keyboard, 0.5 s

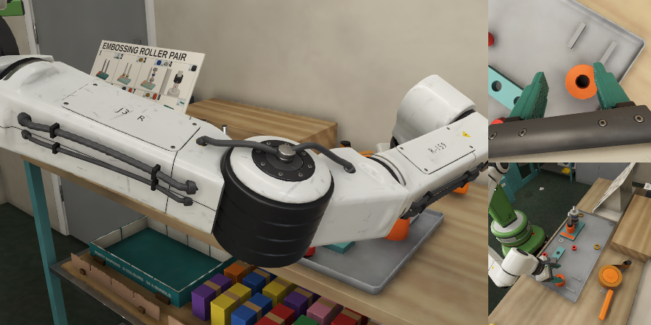R 249 354 738, -3 84 55, 100 1 4, 63. Camera 432, 0 37 93, 100 0 0

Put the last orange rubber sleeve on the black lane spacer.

> d12 f3 s4 e1
